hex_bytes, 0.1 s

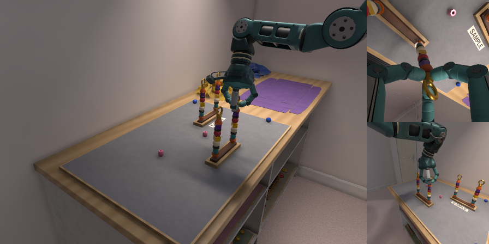R 185 342 810, 8 98 20, 34 -21 92, 11, tips 0 -13 135, 11 7 136, -13 7 136. Base. Camera 510, 1 44 90, 100 -2 0

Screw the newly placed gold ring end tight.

7FC7FE801802775A90FFF800800800800800800800800800800800800
